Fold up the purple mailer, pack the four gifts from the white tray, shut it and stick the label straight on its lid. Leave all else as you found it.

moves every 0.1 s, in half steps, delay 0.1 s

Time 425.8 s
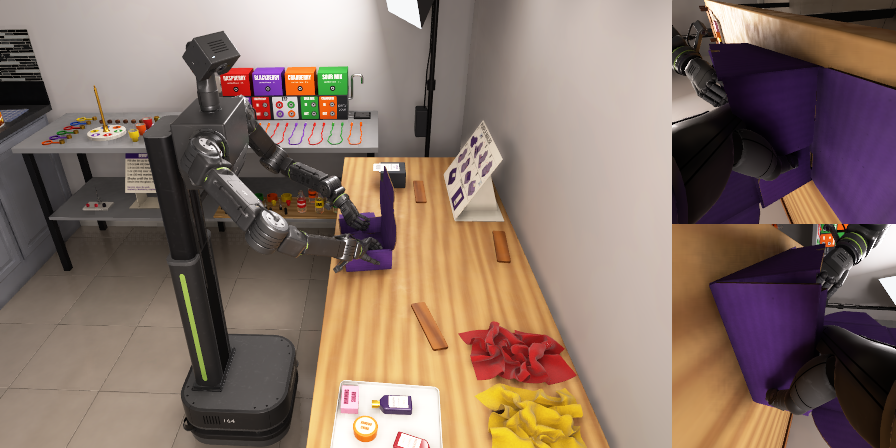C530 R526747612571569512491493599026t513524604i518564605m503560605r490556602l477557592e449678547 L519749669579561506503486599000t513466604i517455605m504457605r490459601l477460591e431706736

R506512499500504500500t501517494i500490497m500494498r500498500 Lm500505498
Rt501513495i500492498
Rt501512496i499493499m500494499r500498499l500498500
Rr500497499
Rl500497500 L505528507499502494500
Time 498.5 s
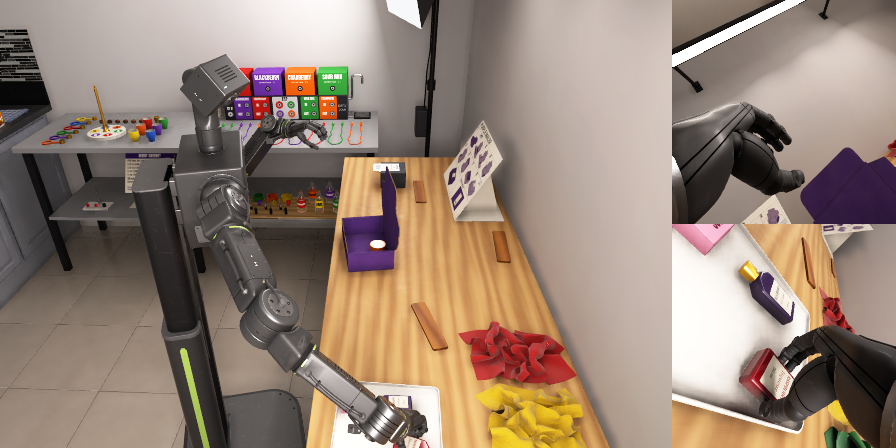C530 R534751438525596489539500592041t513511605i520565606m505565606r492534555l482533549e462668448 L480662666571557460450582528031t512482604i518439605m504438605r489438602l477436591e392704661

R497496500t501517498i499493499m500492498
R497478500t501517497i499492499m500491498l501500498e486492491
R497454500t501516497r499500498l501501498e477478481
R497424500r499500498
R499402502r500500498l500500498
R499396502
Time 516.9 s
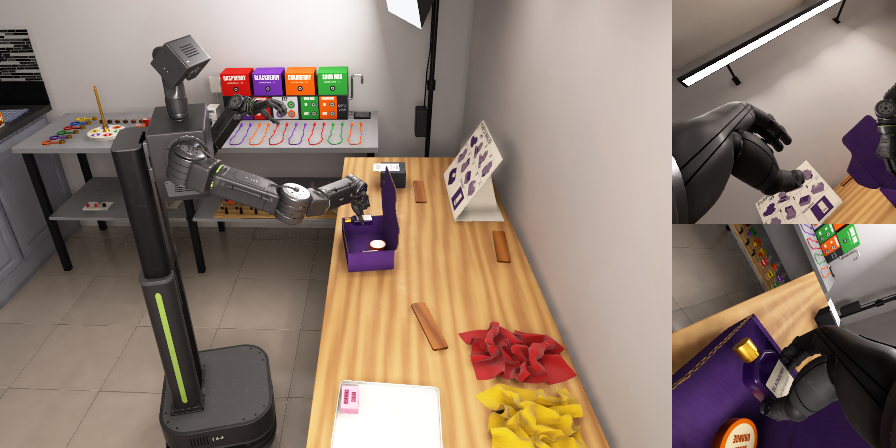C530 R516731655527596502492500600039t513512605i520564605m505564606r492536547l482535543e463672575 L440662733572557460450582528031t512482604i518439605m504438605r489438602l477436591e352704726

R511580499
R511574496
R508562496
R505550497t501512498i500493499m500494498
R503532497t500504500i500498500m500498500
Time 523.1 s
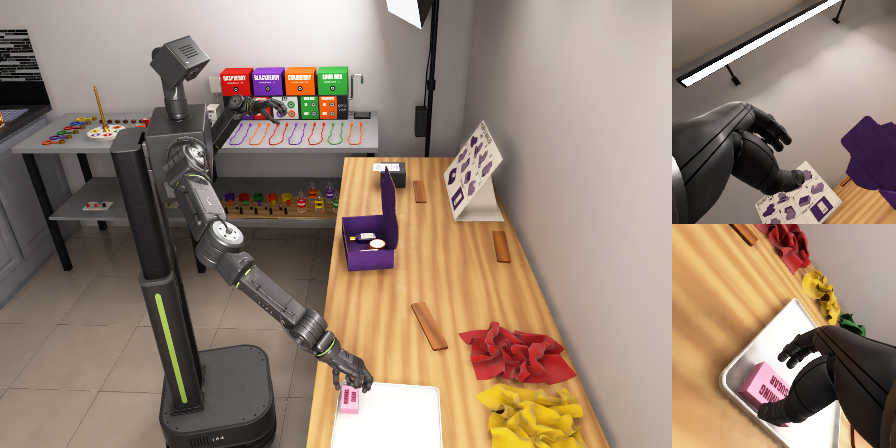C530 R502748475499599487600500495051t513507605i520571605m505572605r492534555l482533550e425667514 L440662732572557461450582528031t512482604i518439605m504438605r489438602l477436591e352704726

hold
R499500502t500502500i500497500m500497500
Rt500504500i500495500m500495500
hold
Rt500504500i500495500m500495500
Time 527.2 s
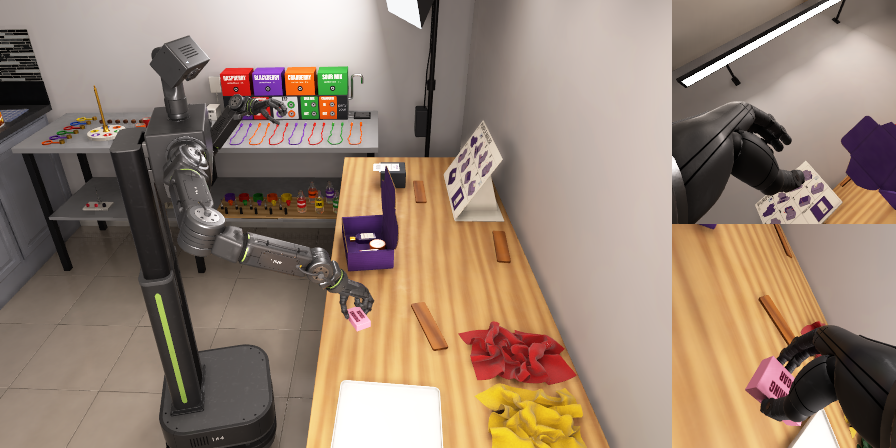C530 R507726524506599487589500545037t513512605i520562605m505562605r492536547l482535543e418652507 L440662732572557461450582528031t512482604i518439605m504438605r489438602l477436591e352704726

R516490668501448498500
R515490666503448500500
R516492665501446498500
R514494663500444500500
R516496665500442500500e581534565
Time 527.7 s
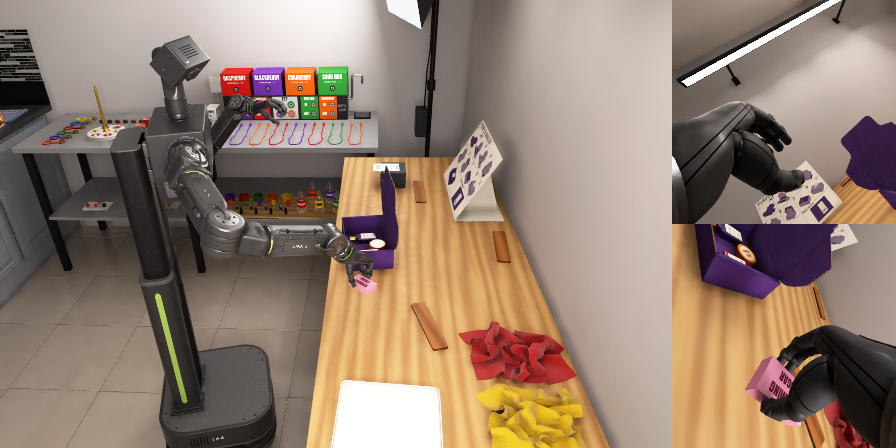C530 R511725559511599491567500574037t513512605i520562605m505562605r492536547l482535543e429658514 L440662732572557461450582528031t512482604i518439605m504438605r489438602l477436591e352704726

R514496663500442500500e582534574
R512496664500442500500e581532584
R505498659500448500500e573532588
R499498651501454498500e568526588
R491500645501460498500
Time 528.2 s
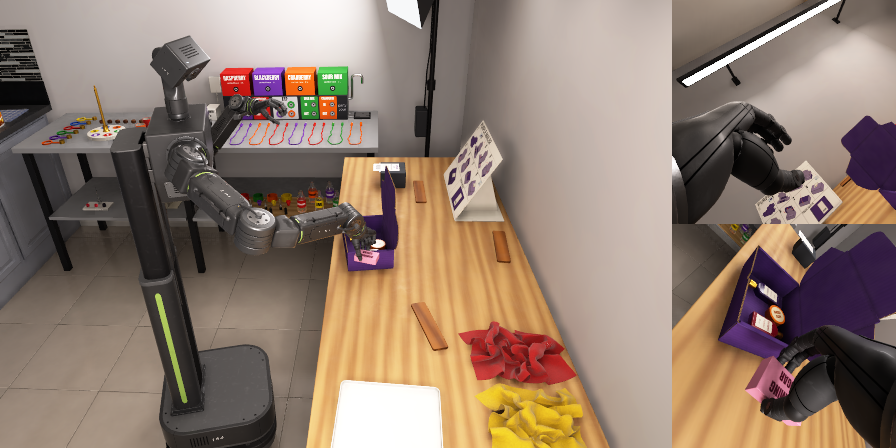C530 R514725593513599495532501595037t513512605i520562605m505562605r492536547l482535543e445665529 L440662732572557461450582528031t512482604i518439605m504438605r489438602l477436591e352704726

R486502641501466498500
R484502641500468500500
R483504638500470500500
R483510635500472500500
R482518627500474500500
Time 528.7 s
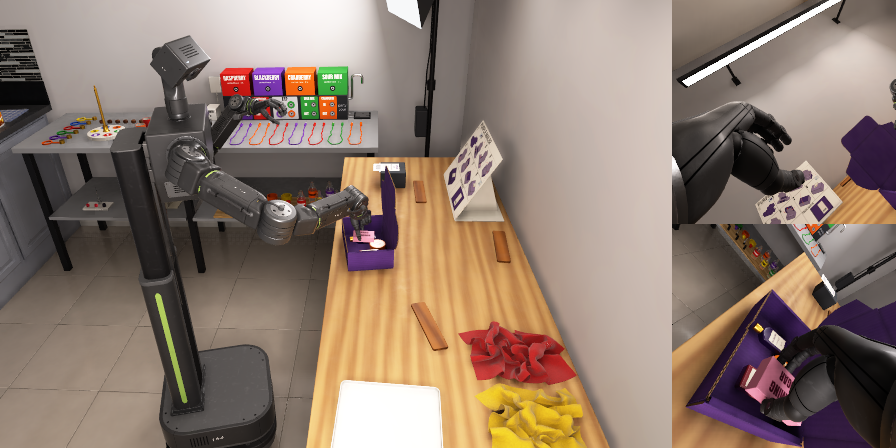C530 R513725620514599498508501600037t513512605i520562605m505562605r492536547l482535543e456670548 L440662732572557461450582528031t512482604i518439605m504438605r489438602l477436591e352704726

R485538598501480498500e519522588
R487560564501486498500e506528569
R489578530e495534547
R492586509e488540537
R493582499t502516498l500501500e486538530
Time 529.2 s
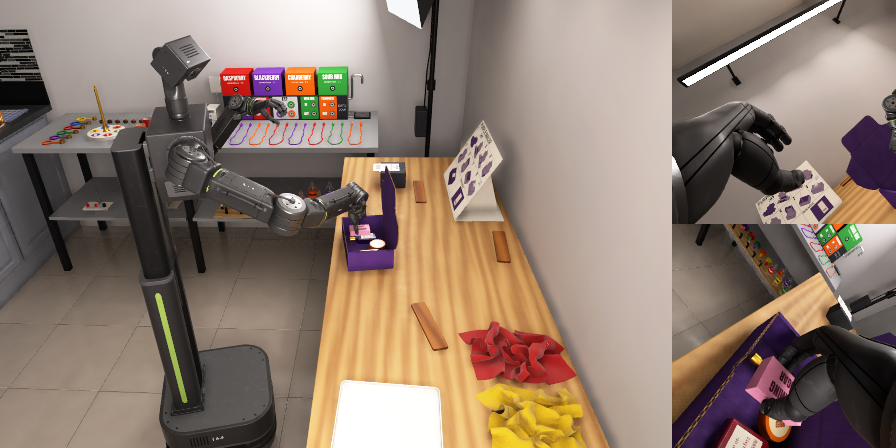C530 R510735643514599501492501600037t513512605i520562605m505562605r492536547l482535543e460675565 L440662732572557460450582528031t512482604i518439605m504438605r489438602l477436591e352704726

R494572498e487534528
R497558497
R501546498500500500500t501512498i499494499m500495498
R501528498t500504500i500498500m500498500
Rt500499500i500501500m500501500
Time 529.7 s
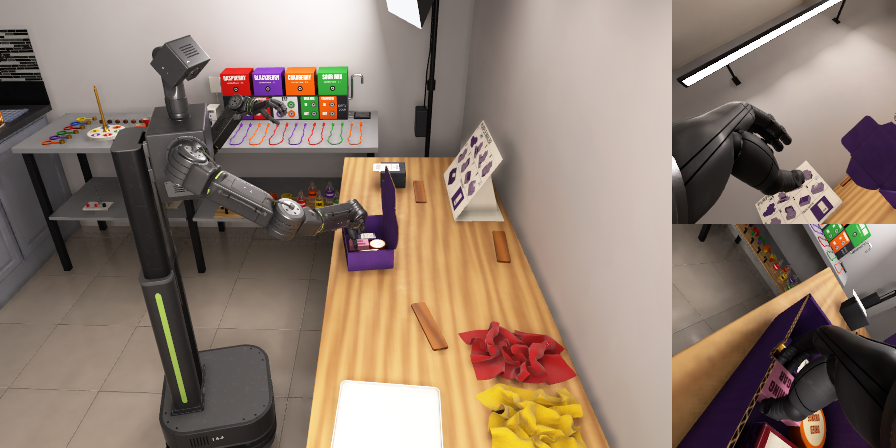C530 R509749643514599501492500600037t513512605i520562605m505562605r492536547l482535543e457682571 L440662732572557460450582528031t512482604i518439605m504438605r489438602l477436591e352704726

Rt500499500i500501500m500501500
Rt500499500i500502500m500502500
Rt500498500i500502500m500503500
Rt500496500i500504500m500505500
Rm500505500
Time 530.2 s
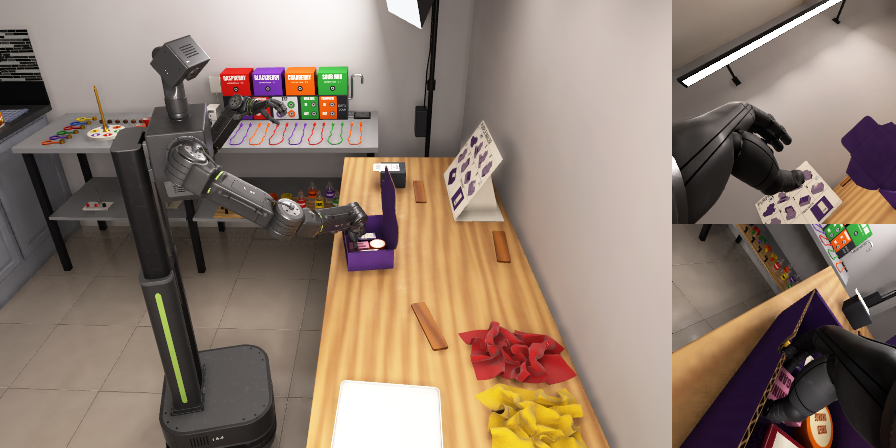C530 R510751643514599501492500600042t513510605i520564606m505564605r492536547l482535543e457683572 L440662732572557460450582528031t512482604i518439605m504438605r489438602l477436591e352704726

Rt500499500
Rm500503500
R497494497m499502500
R500472497m499501500
R500446497t500501500i500501500r500500501l500499501
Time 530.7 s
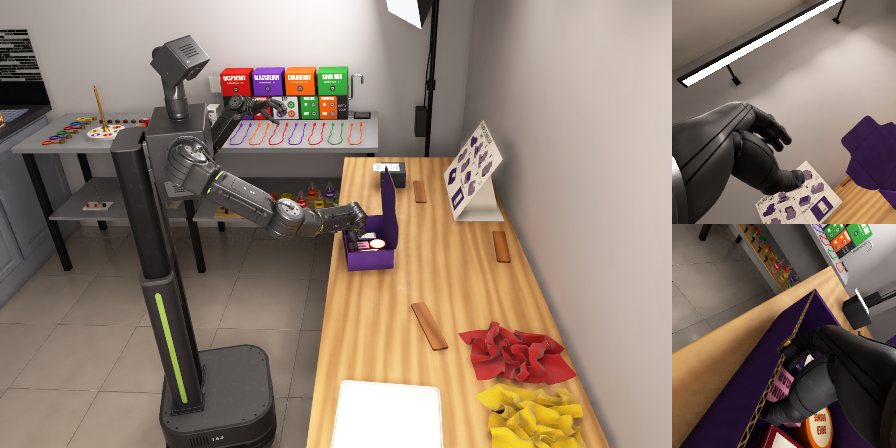C530 R509751643514599501492500600048t513507605i520567605m505569605r492536547l482535543e457683572 L440662732572557460450582528031t512482604i518439605m504438605r489438602l477436591e352704726

R500414497t500502500m500499500r500498503l500500502
R500396497r500498505l500499503
R500390497m501499500r500500504l501498505
R500400497t499501500r500500502e517454475
R498430499r500500502l500500502e513464484
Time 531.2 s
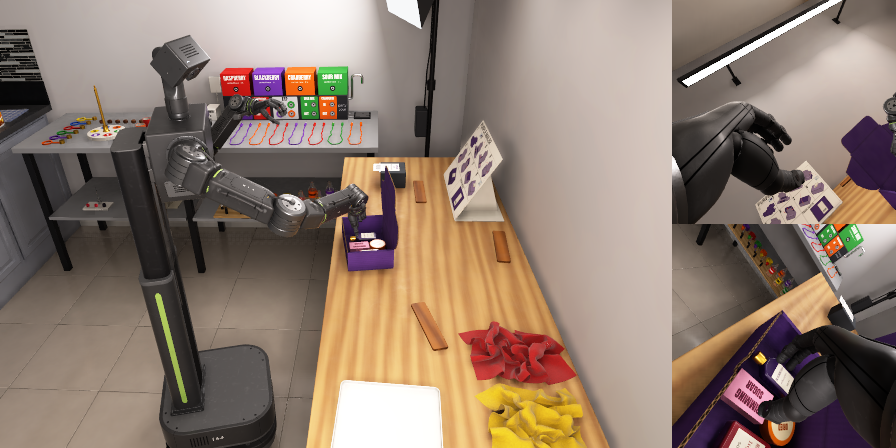C530 R510733643514599501492500600046t513509605i520568605m505569605r492535552l482534547e459676566 L440662732572557460450582528031t512482604i518439605m504438605r489438602l477436591e352704726

Rl500500501
Rr500500502l500500501
Rr500500502l501499502
Rl500500501
Rl500500501
Rr500500501
hold
R498498496
R499498494
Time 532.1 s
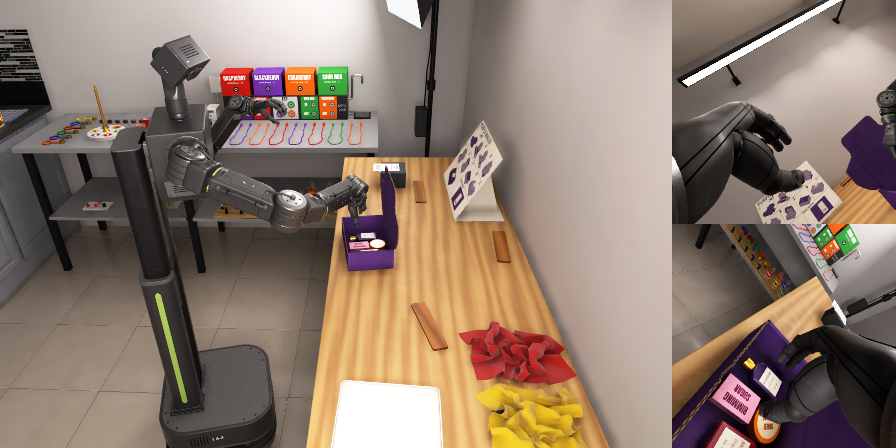C530 R510726643514599501492500600046t512510605i520568605m506569605r492534555l482533550e461671564 L440662732572557460450582528031t512482604i518439605m504438605r489438602l477436591e352704726

hold
hold
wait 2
Rt500498500i499504500m500501500r500499501
Rt500492501i499510501m499507501r500498512l501498504
Rt500485500i498516500m499514501r499507532l501500522
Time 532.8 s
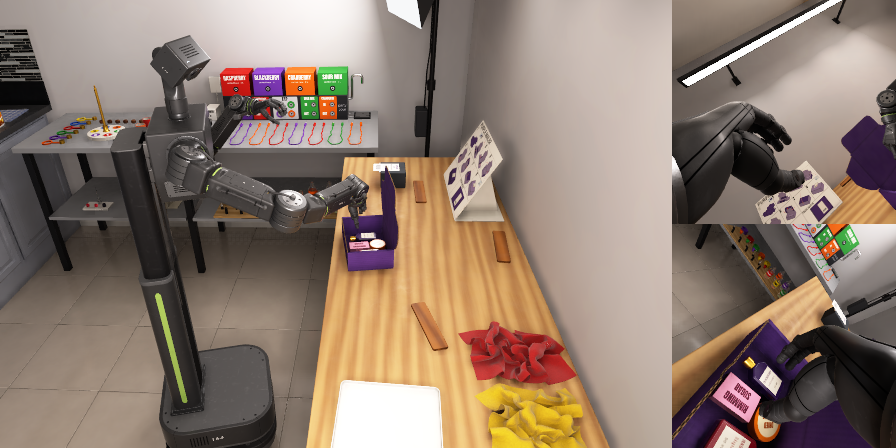C530 R510726643514599501492500600046t512509605i520569606m506569605r492534556l482533550e461671563 L440662732572557460450582528031t512482604i518439605m504438605r489438602l477436591e352704726

Rt500483498i498515499m498518500r497537545l497521539
Rt500487498i498511498m498515499r497552536l494551533
Rm499509499r499546516l492552516
Rr500525502l497537498
Ri500501500r500513498l500513495
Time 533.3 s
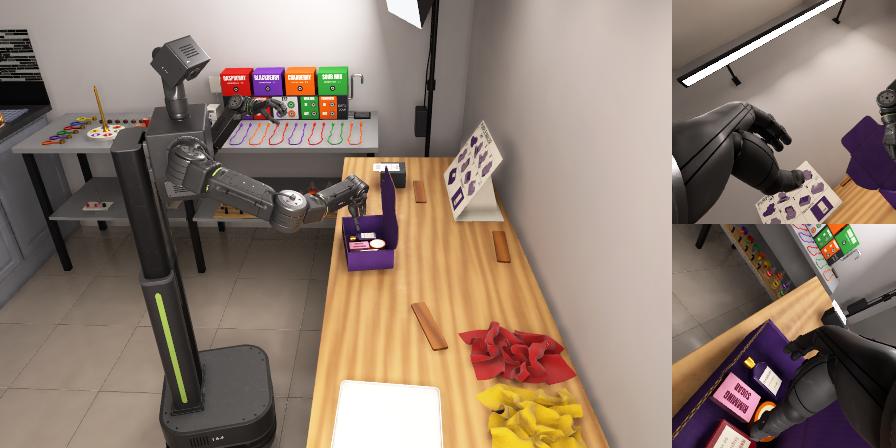C530 R510726643514599501492500600080t512491603i518588605m503589606r489577604l477573592e461671563 L440662732572557460450582528031t512482604i518439605m504438605r489438602l477436591e352704726

Rr500507499l501505497
Rt500504501i500499500m500499500r500502499l500501499 Lt501501500i500499500r500499500
R499484494503510500500t500511501i500494501m500493500r500493499l500497502 L517506488498498506500t501502500i500498500m500499500l500499500
R500462490508524499500t500516501i500489501m500488500r500489500l500493504 L545516480491494514500
R504444485513538500500t500514501i500491500m500489500r500489500 L573528467488490521500i500499500r500499500
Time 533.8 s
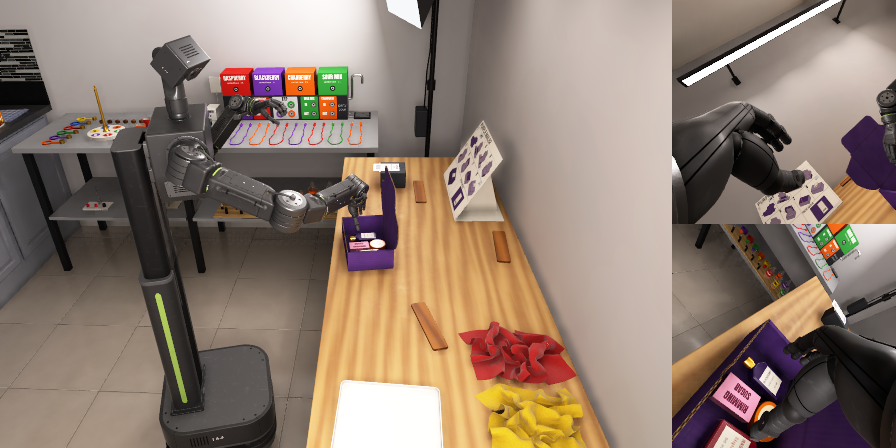C530 R510726643514599501492500600080t512491604i518587605m503589605r489589602l477586586e461671563 L440662732572557460450582528032t512483604i518438605m504438605r489438602l477436591e352704726

R504434483516544500500t500512500i500494499m500489500r500488500l500493503 L592534459484488526500t500501500
R505430481516546500500t500512500i500494499m500488500r500488500l500490502 L602540454483486530500
R505430481514546501500t500505500i500490500m500488500r500488500l500489501 L606542455482486532500
R504430483514546501500t500505500i500489500m500490500r500495500l500494500 L606542455482484532500
R505430484514546501500t500503500i500495500r500495500l500495500 L606542455482484532500
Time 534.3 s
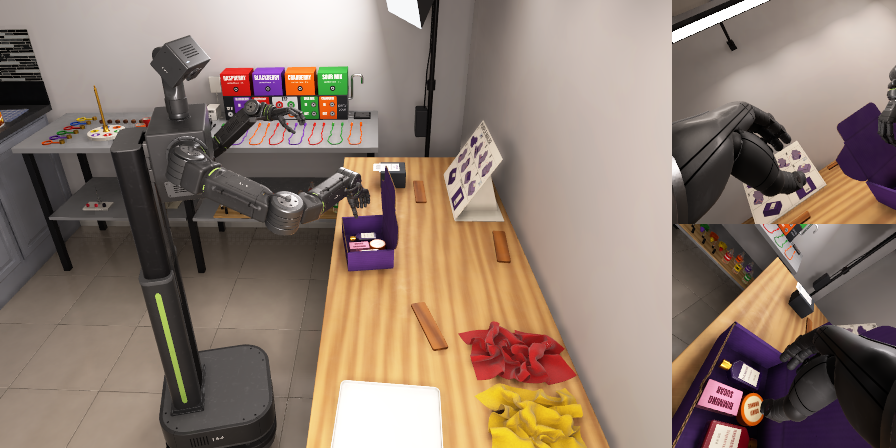C530 R511713640515599506522491597045t512513605i517572606m504569606r489569602l477571592e460667553 L459670724563566458433573514035t513484604i518437605m504437605r489436602l477435591e357700733

R505428484516548500500i500495500l500496500 L607542453482484532500
R504430483516548500500t501506499i500496499m500498499e496478473 L607542453482484532500e601492512
R505430481514548499500t500499500i500499500m500499500l500499500 L609540454482484532500e613502494
R507430482514546499500t500499500i500499500l500499500 L609540454482484532500e619508478
R514432483514546499500t500498500 L609540454482484532500e622508467
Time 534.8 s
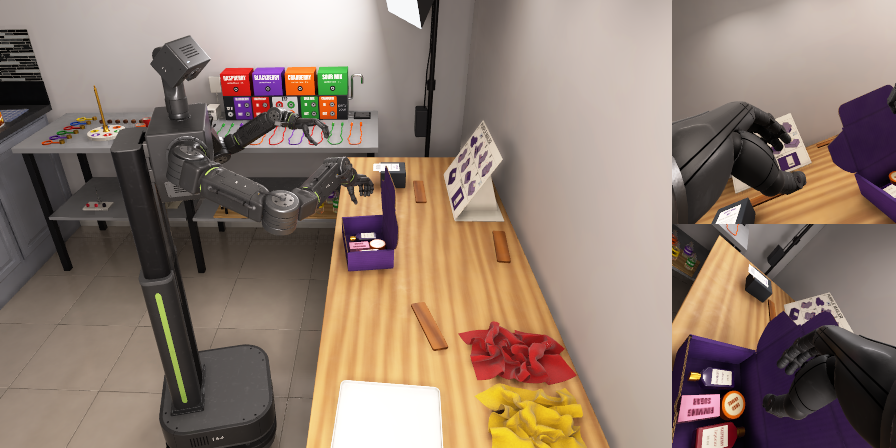C530 R513699636518598510553482583033t513517604i517562605m504563605r489564602l477565591e458663546 L481679715551573455417556498035t513485604i518437605m504437605r489436602l477435591e375697738

R520434485514546499500 L609542454482486532500e621504456
R528434484513548497500 L609542454482486532500
R535434485511548496500 L610542453484486533500
R544438484511548493500l500501500 L609542452484484533500
R551440485509548492500 L609542452484484533500
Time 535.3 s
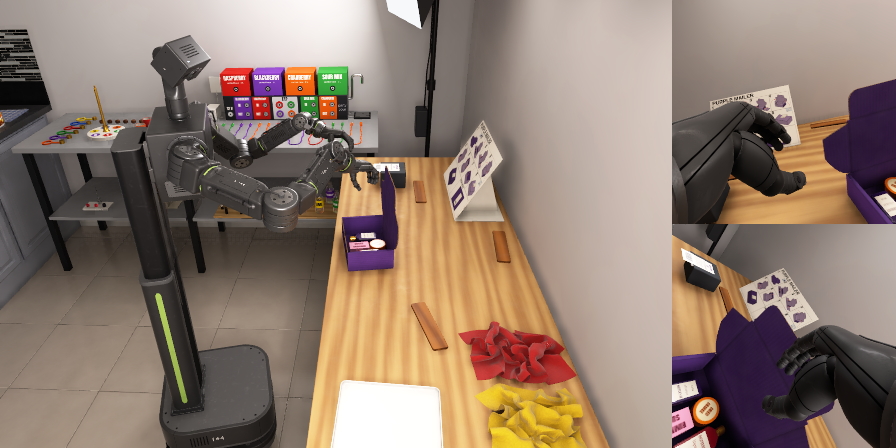C530 R518685633523596512577474558035t513515604i517563606m504563605r489564602l477565592e459660546 L504689706538577449407534483035t513485604i518437605m504437605r489436602l477435591e399697730

R561446488509548492500 L607542453483484530500
R572454494509548492500 L607542453483484530500
R576478508506538492500 L601540458485486529500
R576502520504528495500 L590536462486488527500
R556516523501516496500 L564524472489490520500
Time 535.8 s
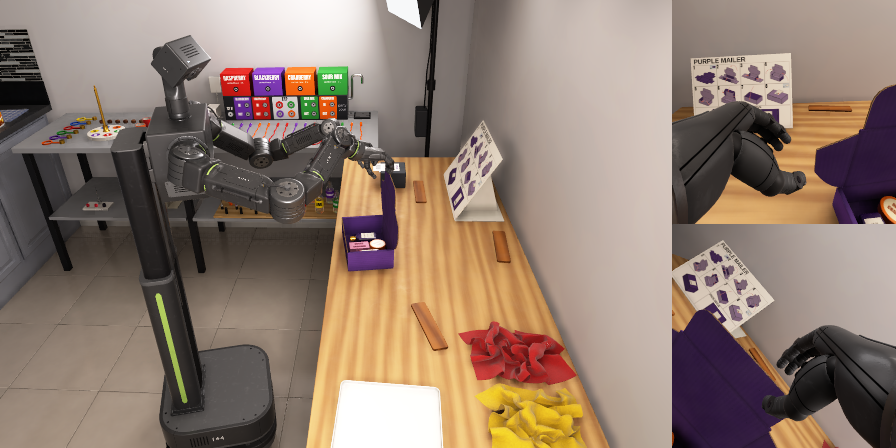C530 R532675632532594510590467528034t513515604i517563606m504563605r489564602l477566592e463658555 L526698697525577442405509470035t513485604i518437605m504437605r489436602l477435591e421691717

R531514515500508497500 L534512484
hold
hold
hold
hold
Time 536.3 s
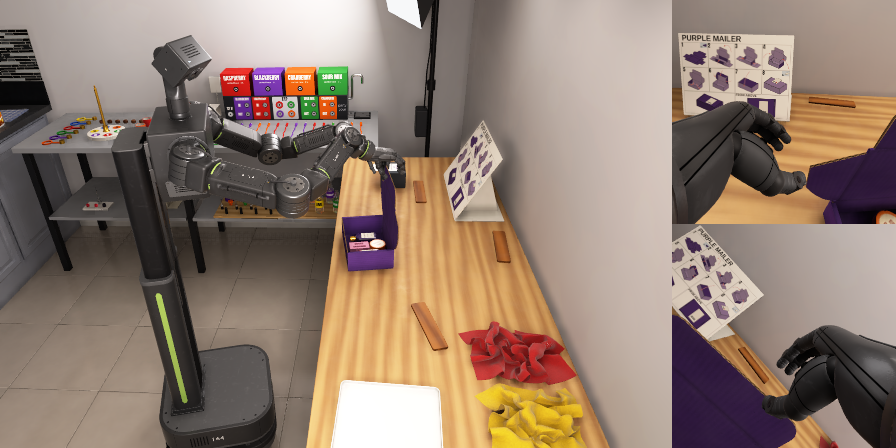C530 R540677634534594508592466521034t513515604i517563606m504563605r489564602l477566592e465658562 L535701694521577439406499466035t513485604i518437605m504437605r489436602l477435591e429685711

hold
hold
hold
R497498500
hold
hold
